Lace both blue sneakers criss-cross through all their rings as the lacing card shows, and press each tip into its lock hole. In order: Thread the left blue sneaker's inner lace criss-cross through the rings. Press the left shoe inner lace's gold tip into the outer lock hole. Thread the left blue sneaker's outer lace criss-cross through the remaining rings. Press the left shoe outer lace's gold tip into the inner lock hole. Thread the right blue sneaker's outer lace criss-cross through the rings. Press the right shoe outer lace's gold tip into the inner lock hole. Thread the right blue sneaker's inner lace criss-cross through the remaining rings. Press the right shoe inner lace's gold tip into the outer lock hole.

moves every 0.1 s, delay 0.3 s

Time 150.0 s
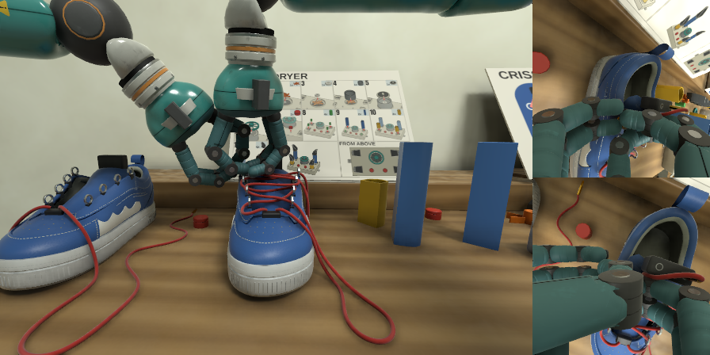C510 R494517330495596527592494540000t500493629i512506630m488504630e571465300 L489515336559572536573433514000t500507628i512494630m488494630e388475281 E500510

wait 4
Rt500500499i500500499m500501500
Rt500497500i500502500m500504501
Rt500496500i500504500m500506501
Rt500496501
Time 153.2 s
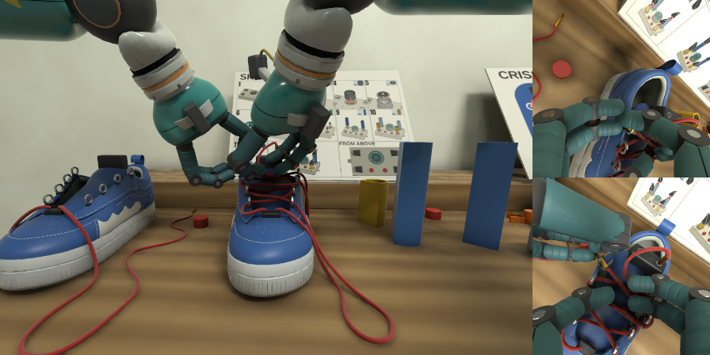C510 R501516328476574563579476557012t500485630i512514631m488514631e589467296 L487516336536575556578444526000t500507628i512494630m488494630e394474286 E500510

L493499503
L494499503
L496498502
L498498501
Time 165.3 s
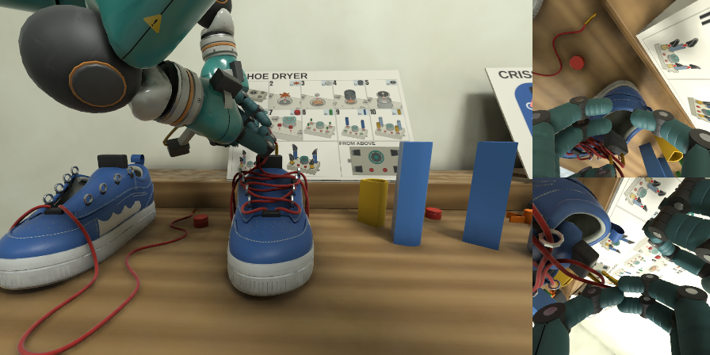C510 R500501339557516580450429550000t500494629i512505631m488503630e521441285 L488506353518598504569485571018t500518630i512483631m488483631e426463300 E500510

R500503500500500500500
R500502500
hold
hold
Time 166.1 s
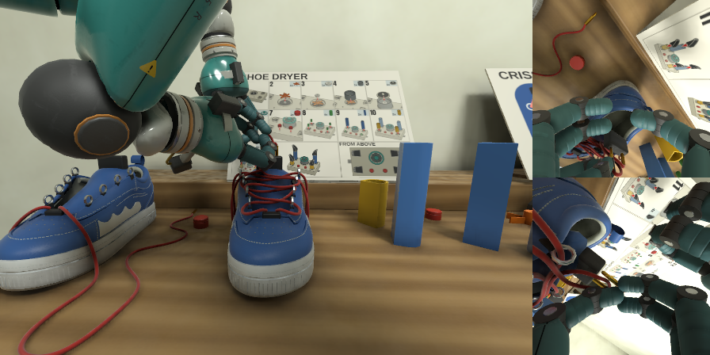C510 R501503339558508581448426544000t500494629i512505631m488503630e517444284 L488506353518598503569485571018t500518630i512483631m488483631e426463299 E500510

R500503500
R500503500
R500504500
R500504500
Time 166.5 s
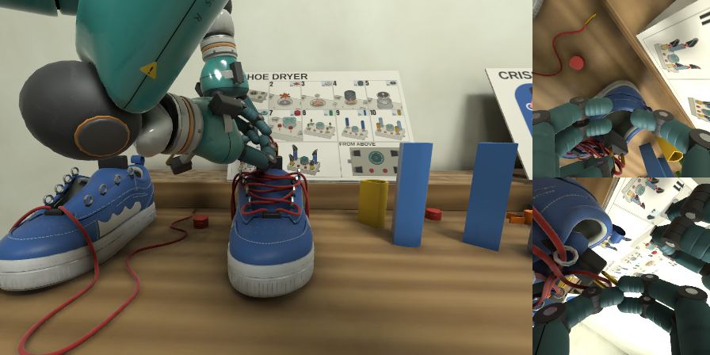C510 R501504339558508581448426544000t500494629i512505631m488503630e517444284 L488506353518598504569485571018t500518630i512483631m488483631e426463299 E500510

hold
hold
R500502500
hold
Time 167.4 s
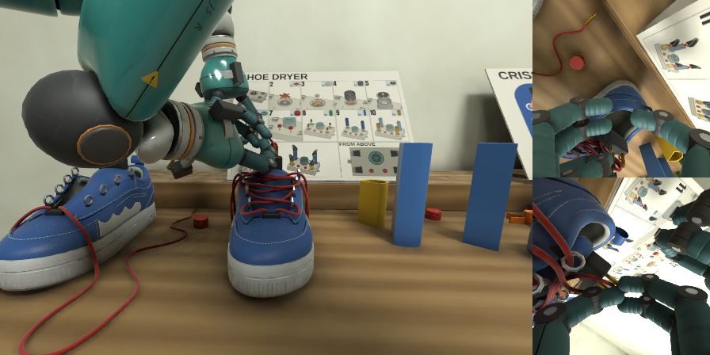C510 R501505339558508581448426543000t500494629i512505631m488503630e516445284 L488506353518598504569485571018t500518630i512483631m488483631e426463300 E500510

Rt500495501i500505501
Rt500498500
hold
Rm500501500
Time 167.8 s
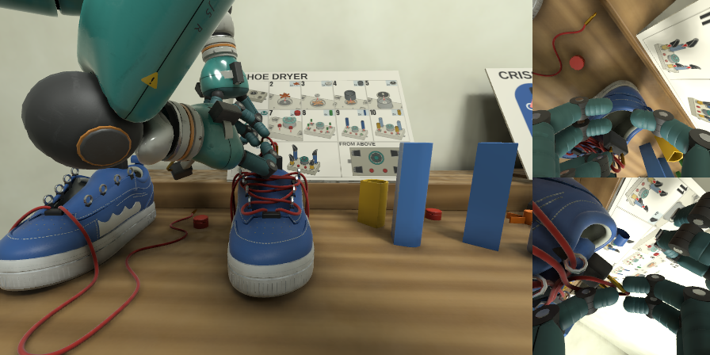C510 R501506339558508581448427544006t500487629i512511630m488510630e516445284 L488506353518598503569485571018t500518630i512483631m488483631e426463299 E500510

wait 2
R497499495499500497500
R494498491497500494500i500499500
R495496492495500491500t500503499i500497499m500497499
R498495496494500489500t500503501i500498500m500498500
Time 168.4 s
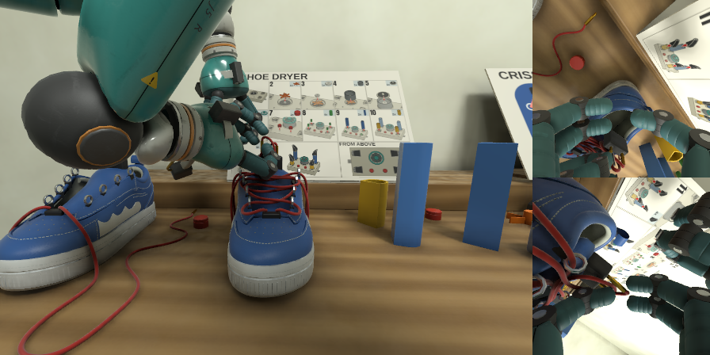C510 R501505338558508581448427544010t500485629i512513631m488513631e516445284 L488506353518598504569485571018t500518630i512483631m488483631e426463299 E500510

R500495498493500487500t500504498i500497498m500497498
R502494499492500485500t500501500i500499500m500499500
R503493500491500484500i500500501
R503493500491499484500t500499501i500501501m500501501
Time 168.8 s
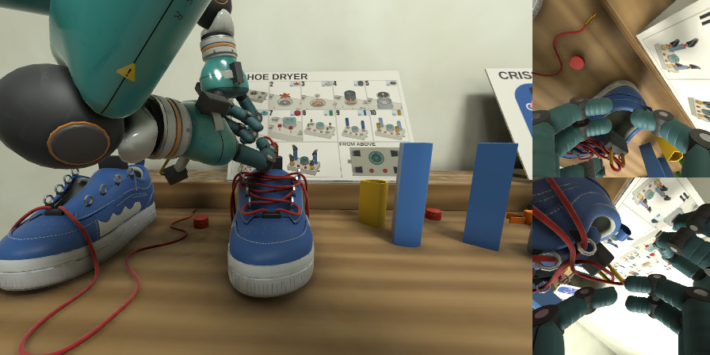C510 R499504336558505581438439549006t500488629i512511631m488511630e514444282 L488506353518598504569485571018t500518630i512483631m488483631e426463299 E500510

R503493500492499484500
R503493500492500484500
R503493501491500484500
R504495503491500485500
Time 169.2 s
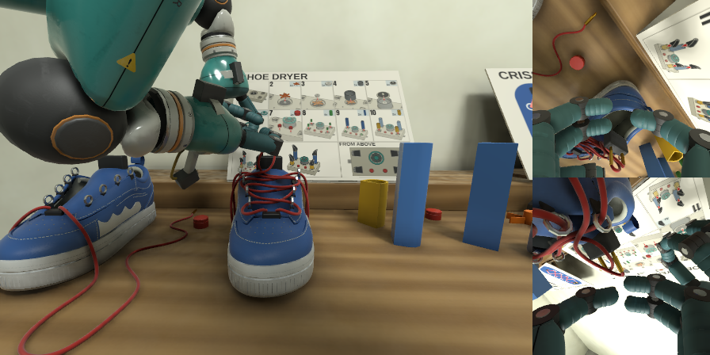C510 R500501335559502581425462555005t500488629i512511631m488511630e513442280 L488506353518598504569485571018t500518630i512483631m488483631e426463299 E500510

R506497507492500485500
R508498510493499485500
R505499507495499491500
hold
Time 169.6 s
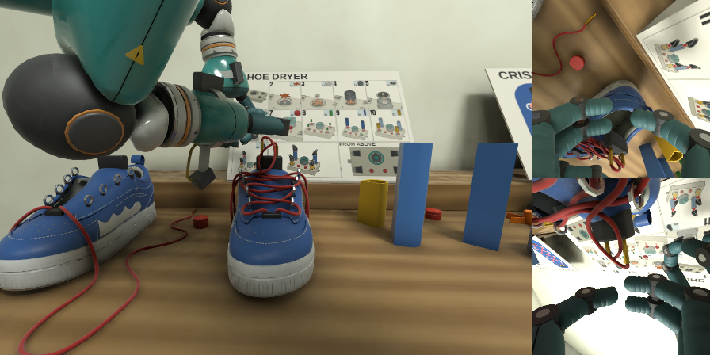C510 R502498336559498581419488558006t500488629i512511631m488511630e512440279 L488506353518598504569485571018t500518630i512483631m488483631e426463300 E500510

hold
hold
R500502500
R500505499
R500506498
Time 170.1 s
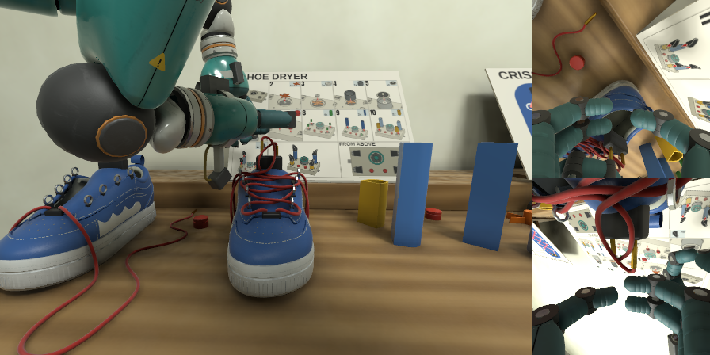C510 R503498339558497582418501558006t500488629i512511631m488511630e513439279 L488506353518598504569485571018t500518630i512483631m488483631e426463299 E500510

R500506498
R499506499
R499507500
hold
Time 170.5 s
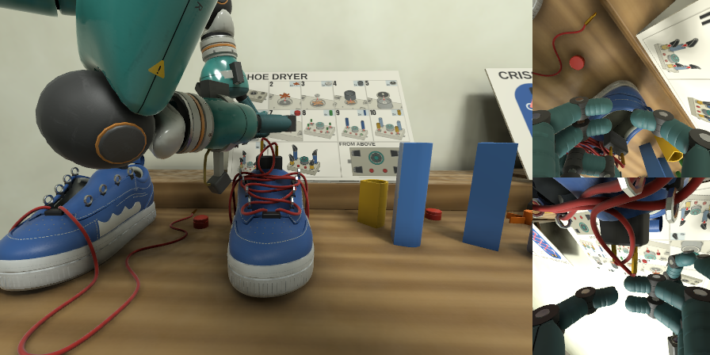C510 R503499338558497582418500558006t500488629i512511631m488511630e512441279 L488506353518598504569485571018t500518630i512483631m488483631e426463299 E500510

hold
hold
Ri500499499
hold
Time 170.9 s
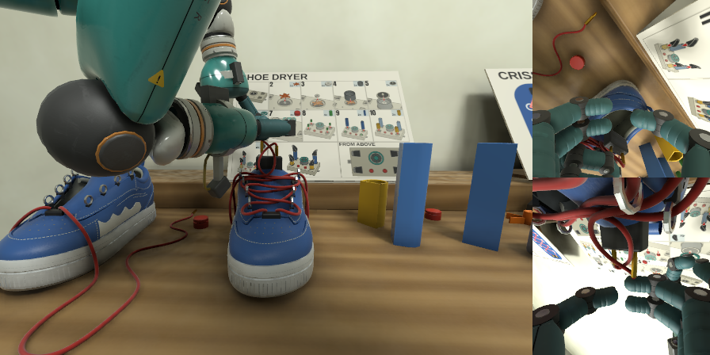C510 R503500338558496581418499558006t500488629i512511631m488511630e512442280 L488506353518598504569485571018t500518630i512483631m488483631e426463300 E500510

hold
R499506501
R498507501
R499508500
R500508500
R500509500
R500510499
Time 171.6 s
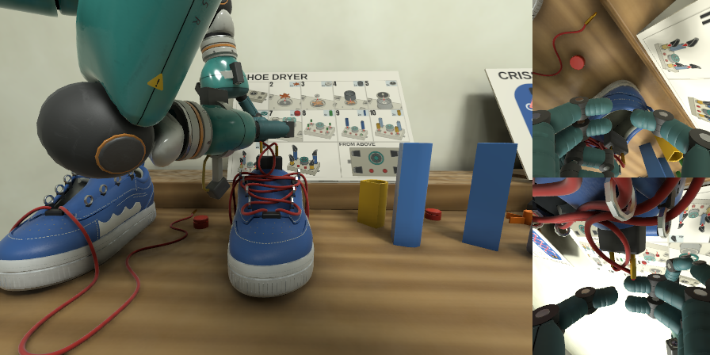C510 R503501339558496582418499558006t500488629i512511631m488511630e512442280 L488506353518598504569485571018t500518630i512483631m488483631e426463300 E500510

R500509499
R500509499
hold
R499507499
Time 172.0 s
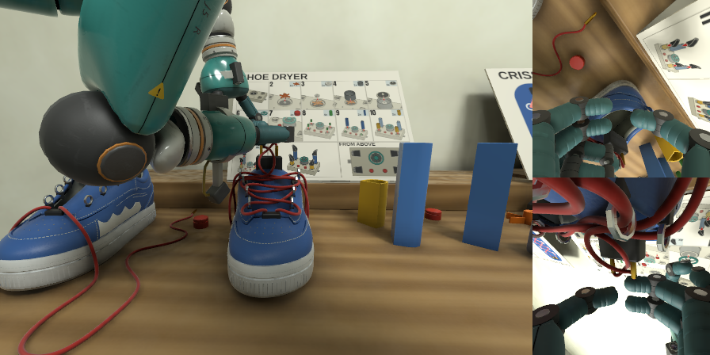C510 R503502339558496582418499558006t500488629i512511631m488511630e512444280 L488506353518598504569485571018t500518630i512483631m488483631e426463300 E500510

R499502499
R500495499
R500490499499500499500i500498498
R500488500
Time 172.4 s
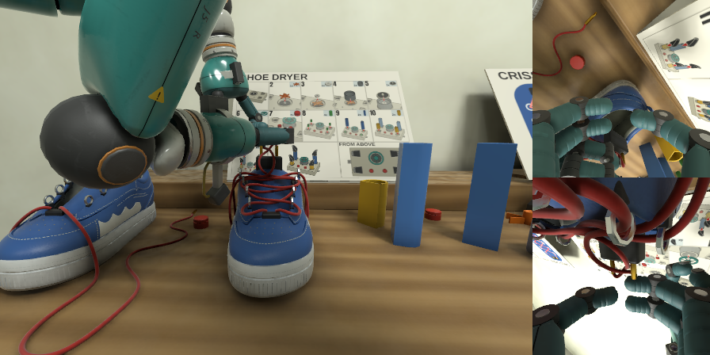C510 R503502339558496581418499558006t500488629i512512631m488511630e511444280 L488506353518598504569485571018t500518630i512483631m488483631e426463300 E500510

R500491500i500500499
Ri500501501
hold
hold
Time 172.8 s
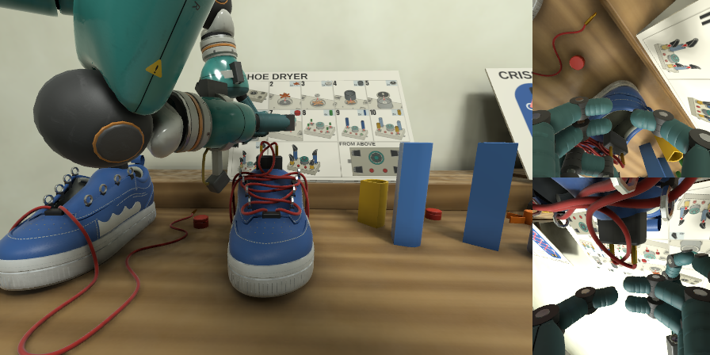C510 R503498339558497581418500558005t500488629i512510629m488511630e512440279 L488506353518598504569485571018t500518630i512483631m488483631e426463300 E500510

R497497496 L494492500
R494493492t500495500i500504500m500504500 L487483499t500496500i500504500m500504500
R493491490499500500500t500494500i500506500m500506500 L484479499t500497499i500502499m500502499
R495492489498499501500 L486482499500501501500t500496500i500503500m500503500
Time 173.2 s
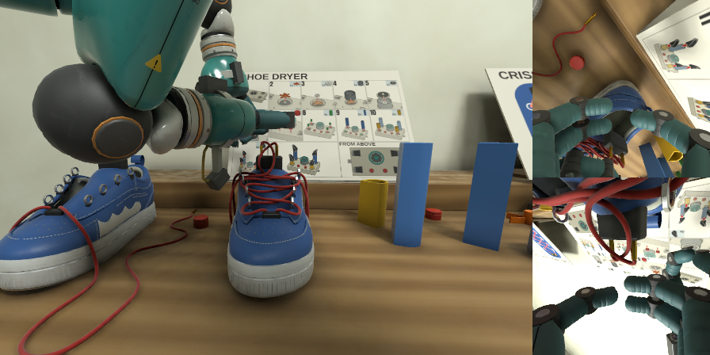C510 R503498338558496581418500558006t500488629i512511630m488511630e512440279 L487506353518598503569485571018t500518630i512483631m488483631e426463299 E500510

R500493490494497505500 L491488497500502502500t500498499i500501499m500502499
R505495490490494507500 L494492496499503503500t500496498i500503499m500504499
R507495489488493508500 L496495495499503504500t500500499i500501500m500501500
R507495489487493509500 L497496495500504504500t500498499i500503499m500503499
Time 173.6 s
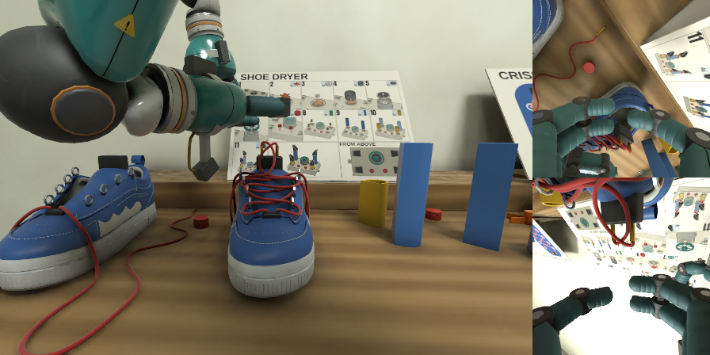C510 R500494334557499582418501557017t500483629i512516630m488516630e512437277 L481498352517598504570486570011t500514629i512486630m488486631e422459298 E500510

R507495489487493509500 L496496495500504504500t500501501i500500501m500501500
R507496490487493509500e540482506 L496496495499503504500m500499501
R508496490487493509500e547490512 L496496495499504504500
R508495490487493508500e550495513 L497496495500504504500t500501501
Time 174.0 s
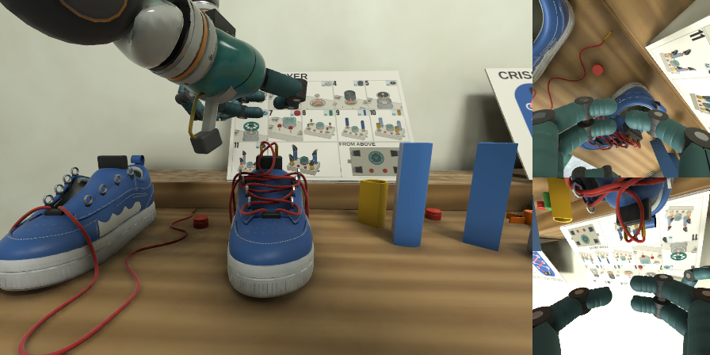C510 R503492329546522586412499548018t500482629i512517630m488517631e523425276 L479495350512599502574490567007t500512628i512488630m488489630e422457298 E500510

R508495490487493508500e549499512 L497495495500503504500
R507496490488493509500e549503511 L496495495499503505500
R508496490487493509500e549506508 L496496495499504504500
R508496491488494508500e543504503 L497497495499504504500
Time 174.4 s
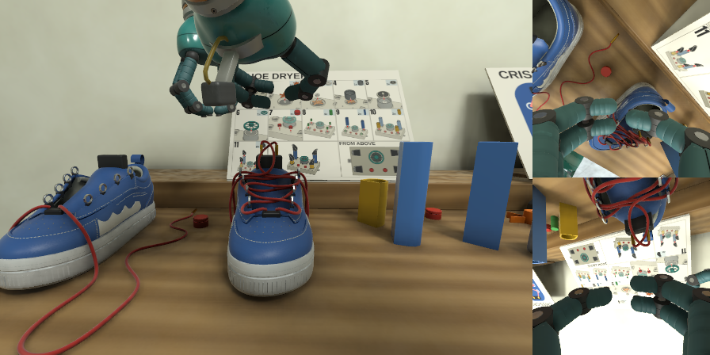C510 R506491325533543584408496538018t500482629i512517630m488517631e542419280 L477493348506600501578495563009t500513629i512488631m488488631e422455297 E500510

R505497495493496505500 L498497497
R501499498 L499499499
L499501500500500500500
hold
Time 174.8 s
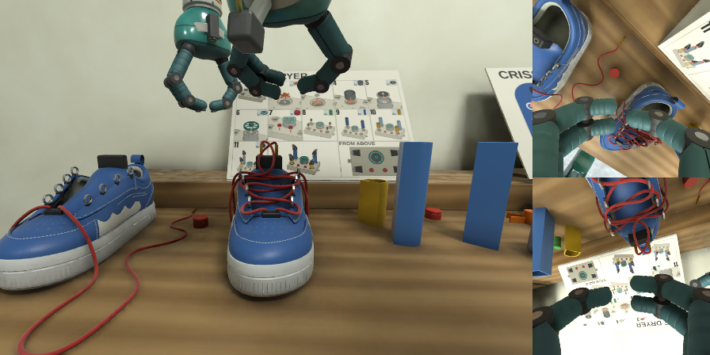C510 R509489320518561577405490530018t500482629i512517630m488517631e563420283 L476491346500600500581500559009t500513629i512488631m488487631e423454297 E500510

hold
L500500500 B500502500
B500506500
B500511499
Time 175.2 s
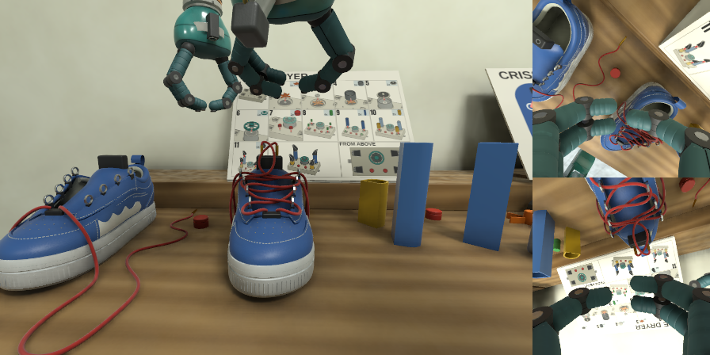C510 R509490320517562577405490530018t500482629i512517630m488517631e565420283 L476492346500600500581500559009t500513629i512488631m488487631e423453297 E500510

B501515499
B501519500
B500523500
B500527499
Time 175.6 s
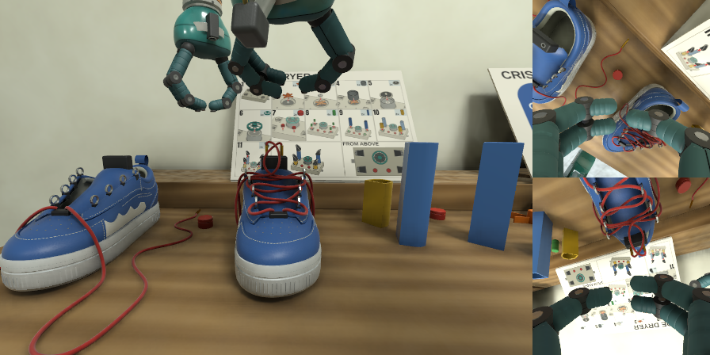C510 R509490320518562577405490530018t500482629i512517630m488517631e566420283 L476492346500600500581500559009t500513629i512488631m488487631e424453297 E500510

B501530499
B501532499
B501534499
B501536499
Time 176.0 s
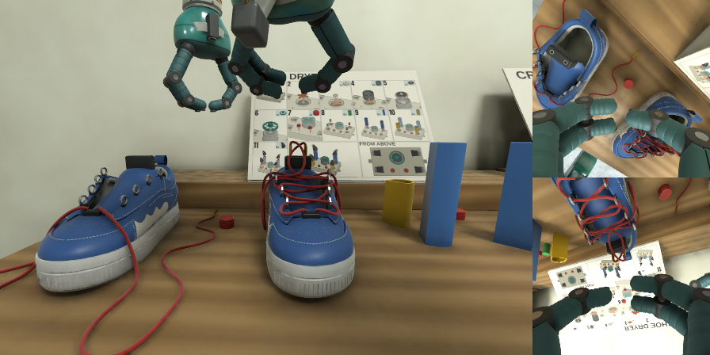C510 R509489320518562577405490530018t500482629i512517630m488517631e567420283 L476492346500600500581500559009t500513629i512488631m488487631e425453297 E500510

B500537499
B500537499
B501537498
B501537498
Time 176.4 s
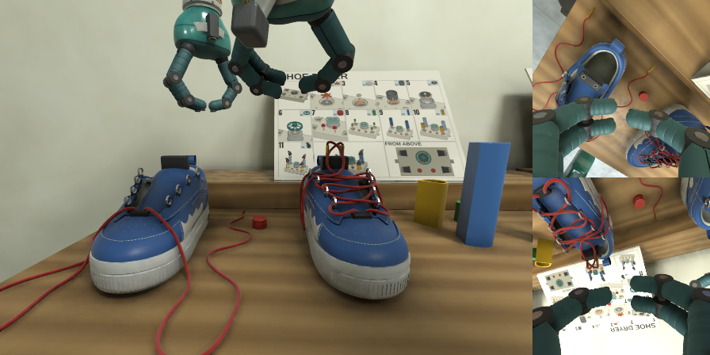C510 R509490320518562577405490530018t500482629i512517630m488517631e567420283 L476492346500600500581500559009t500513629i512488631m488487631e425453297 E500510

B501536499
B501534499
B501532499
B500529499
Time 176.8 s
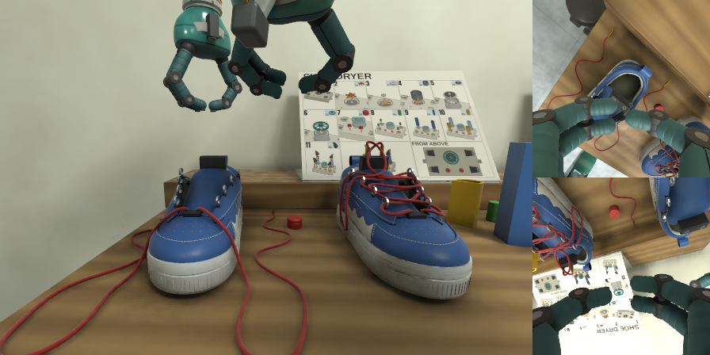C510 R509490320518562577405490530018t500482629i512517630m488517631e567420283 L476492346500600500581500559009t500513629i512488631m488487631e425453297 E500510

B500526500
B500522500
B500519499
B501515499
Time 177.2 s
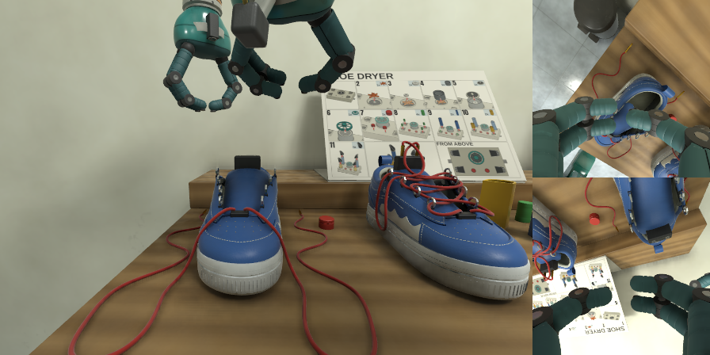C510 R509490320518562577405490530018t500482629i512517630m488517631e567420283 L476492346500600500581500559009t500513629i512488631m488487631e425453297 E500510

B501510500
B500506500
hold
hold
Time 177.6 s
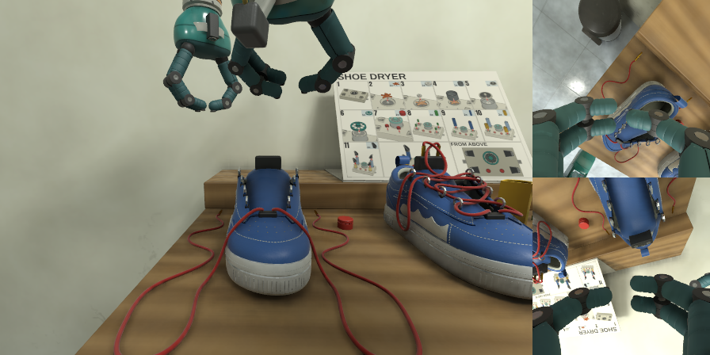C510 R509489320518562577405490530018t500482629i512517630m488517631e566420283 L476492346500600500581500559009t500513629i512488631m488487631e424453297 E500510

hold
hold
hold
hold
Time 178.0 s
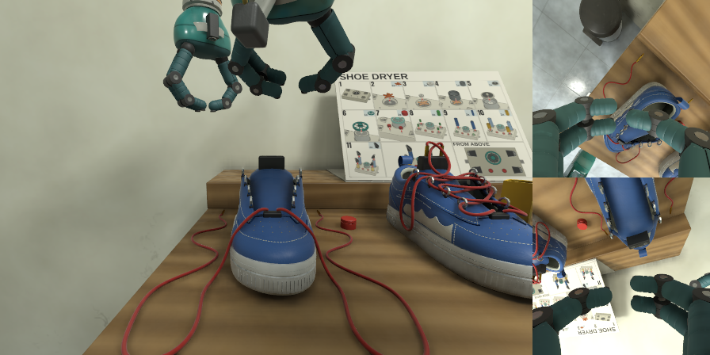C510 R509489320518562577405490530018t500482629i512517630m488517631e565420283 L476492346500600500581500559009t500513629i512488631m488487631e423453297 E500510

hold
R500503501495501506500 L499510503
R500505502490502512500 L498521506
R500506503488503514500 L498526508500501500500
R500507503488503513500 L498524508
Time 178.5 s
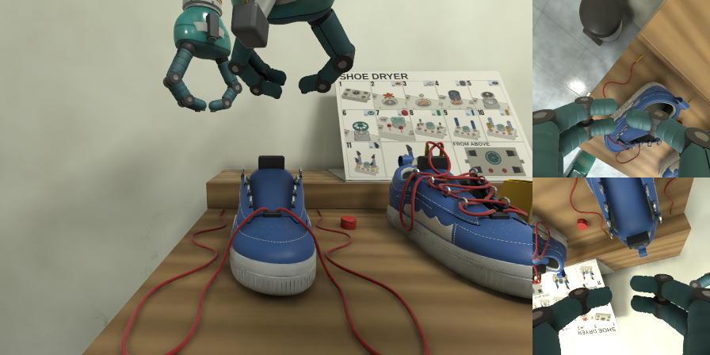C510 R509490320517562576405490530018t500482629i512517630m488517631e565420283 L476492346500600500581500559009t500513629i512488631m488487631e423453297 E500510

R500507502488502513500 L497524507
R500506502488502514500 L497524507
R500507503487503514500 L498524507500501500500
R500508503487503513500 L499525506
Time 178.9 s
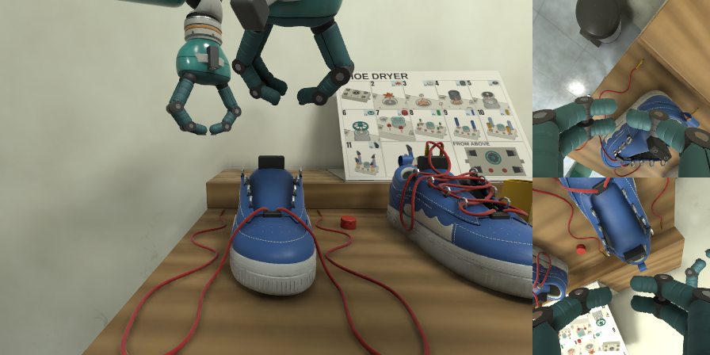C510 R508493321506577563410477537018t500482629i512517630m488517631e575424284 L475503349500600500582500558009t500513629i512488631m488487631e423458298 E500510

R501507502488502513500 L500525503
R501506501489502514500 L501525501
R501506501488503514500 L502524500
R502507502488503514500 L502525500
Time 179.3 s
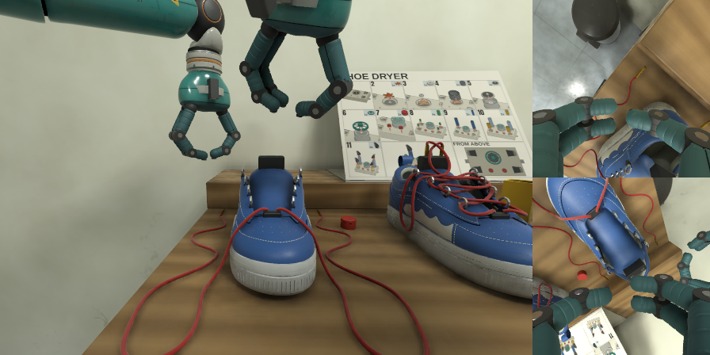C510 R508496321491588547418467546018t500482629i512517630m488517631e585430285 L474514352500600500582500557009t500513629i512488631m488487631e423464299 E500510

R502507502488503514500e518514497 L502526500
R501507501489502513500 L502524499
R501504500493501508500 L501514499
hold
